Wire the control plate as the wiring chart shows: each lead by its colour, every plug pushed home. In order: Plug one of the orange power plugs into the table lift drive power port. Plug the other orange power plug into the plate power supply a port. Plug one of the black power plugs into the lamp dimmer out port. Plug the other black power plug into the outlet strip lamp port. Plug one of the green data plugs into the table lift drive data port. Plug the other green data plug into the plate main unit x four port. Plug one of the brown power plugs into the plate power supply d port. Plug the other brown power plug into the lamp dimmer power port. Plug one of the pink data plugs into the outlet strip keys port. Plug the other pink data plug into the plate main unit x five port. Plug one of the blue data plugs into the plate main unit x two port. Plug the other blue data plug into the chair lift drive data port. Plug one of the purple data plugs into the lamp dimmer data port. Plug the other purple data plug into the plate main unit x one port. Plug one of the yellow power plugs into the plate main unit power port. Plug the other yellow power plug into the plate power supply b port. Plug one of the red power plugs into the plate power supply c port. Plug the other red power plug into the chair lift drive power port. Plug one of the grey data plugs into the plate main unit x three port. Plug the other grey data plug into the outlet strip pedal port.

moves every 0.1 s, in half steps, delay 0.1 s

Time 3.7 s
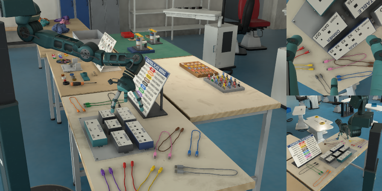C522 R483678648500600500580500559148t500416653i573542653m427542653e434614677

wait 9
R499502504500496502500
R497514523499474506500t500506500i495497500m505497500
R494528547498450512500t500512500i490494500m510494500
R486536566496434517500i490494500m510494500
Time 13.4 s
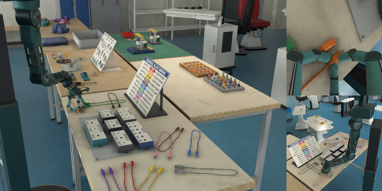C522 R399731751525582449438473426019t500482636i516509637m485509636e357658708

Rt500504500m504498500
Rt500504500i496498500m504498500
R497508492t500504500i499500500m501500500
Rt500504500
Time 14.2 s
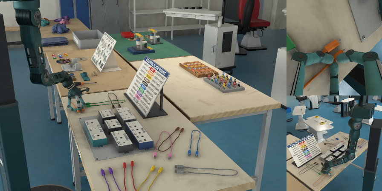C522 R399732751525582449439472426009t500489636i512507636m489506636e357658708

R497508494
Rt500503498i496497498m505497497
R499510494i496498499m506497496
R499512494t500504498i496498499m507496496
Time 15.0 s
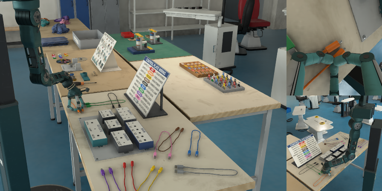C522 R399732751524582449439472426002t500489635i506503632m491505635e357658708

Ri496498499m509495494
hold
R499506494
R499498494
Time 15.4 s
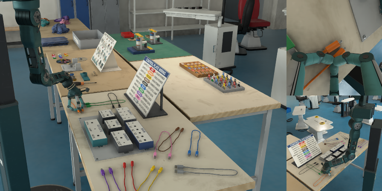C522 R399732751524583449439472426001t500490635i505503632m491505635e357658708

R501484494
R499470496t500507496i496498497m509495493
R500460498i497498498m508495494
R500460498t500505497i498499499m507496495
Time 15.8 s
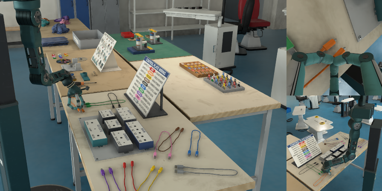C522 R399728751524582448439471426001t500490636i506503633m491505636e357658706

R500476500
R500492500
Rm507496495
hold
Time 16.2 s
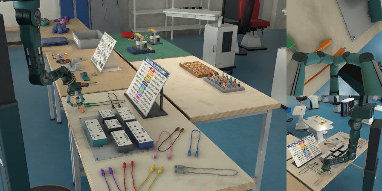C522 R399723750524582448439471426001t500490636i506503633m491505636e356659705

R504498499500502500500
R523490491504514498500
R548480482506528497500
R573474471509540495500
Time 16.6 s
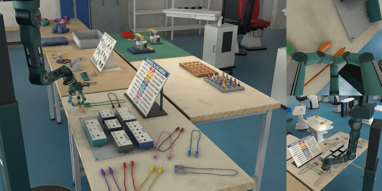C522 R402722749521583448434473430001t500490636i506503633m491505636e356658705

R590470462511548493500
R605466450513554490500
R614462445515558488500t500506496i496498498m509495494
R617464439514558486500t500507496i495497497m510494493
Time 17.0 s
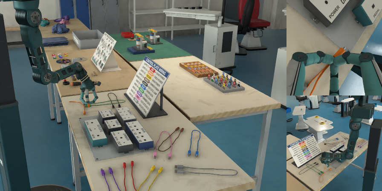C522 R421716741507587450412482456001t500490636i506503633m491505636e361658709

R617466437514556486500t500508495i494497496m511494492
R616466433516554486500
R614468429517552488500t500509494
R613472425516552486500
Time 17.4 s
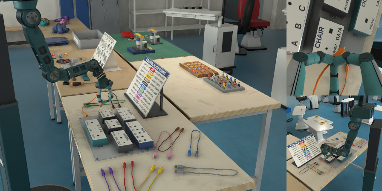C522 R445709728496592461400493494001t500490636i505503633m491505637e373656712

R611478421518552486500
R607486418522554485500
R600498415524554483500
R584518415522552483500
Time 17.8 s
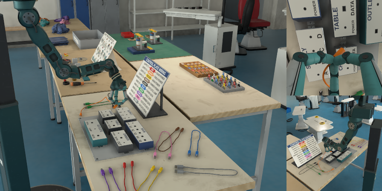C522 R468705711492597478405500532001t500490637i505503633m491505637e390650711

R566536419522546485500
R540548434521536487500
R520550453519528488500
R505546475513518490500
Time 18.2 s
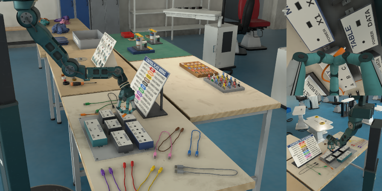C522 R480713696497600495420500560001t500490637i505503633m491505637e402644704

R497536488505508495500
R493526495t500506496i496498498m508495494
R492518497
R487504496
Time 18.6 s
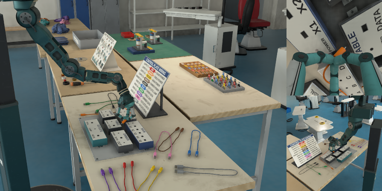C522 R480720694500600500424500564001t500490637i506503634m492505637e403643702

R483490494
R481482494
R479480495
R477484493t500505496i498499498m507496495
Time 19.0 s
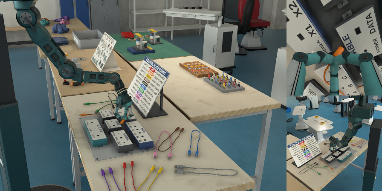C522 R477718693500600500423500564001t500490637i506503634m492505637e399646701

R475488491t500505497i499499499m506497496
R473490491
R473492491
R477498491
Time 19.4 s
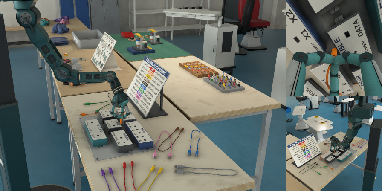C522 R471715691500600500423500564001t500490637i506503634m491505637e393650700

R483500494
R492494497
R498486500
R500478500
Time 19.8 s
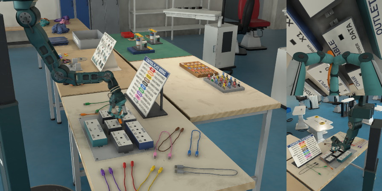C522 R469714690500600499423500564001t500490637i506503634m491505637e389651700

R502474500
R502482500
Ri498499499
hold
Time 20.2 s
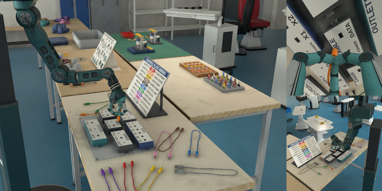C522 R469710690500600499423500564001t500490637i506503634m492505637e389651700

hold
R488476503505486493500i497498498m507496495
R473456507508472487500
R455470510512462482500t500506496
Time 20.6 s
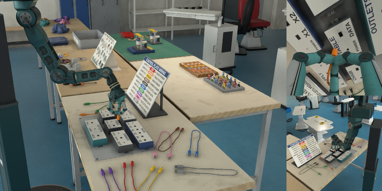C522 R468707690503600502419501559001t500490637i506503634m492505637e387652700

R449498512512460482500i495497497m508495494
R457516509508468487500t500508495i494497496m510494493
R475524507505480491500t500509494i493496495m511494492
R490526503504490498500t500508495i494497496m510494493
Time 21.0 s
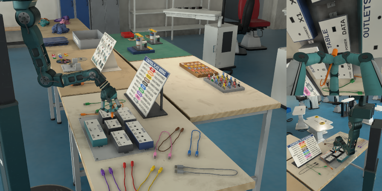C522 R459706693512599510408508538000t500491637i506503635m492505637e371657698

R498522500t500506496i497498498m507496495
R500512500
hold
R498500500
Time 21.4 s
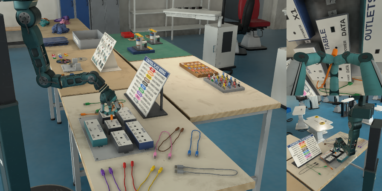C522 R458710693512599512407507535000t500491637i506503635m492505637e369658698

hold
R500502500i496498497m508495494
R500504498t500507495i495497496m509495493
R500508498t500508495
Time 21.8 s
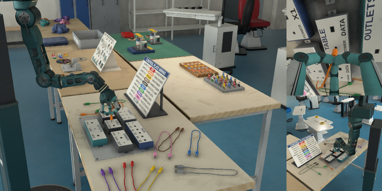C522 R458710693512599512407507536000t500491637i506503635m492505637e369658698

R500508498
R500506498
R498508500t500508494i494496495m510494492
R498510502t500509493i492495493m512493490
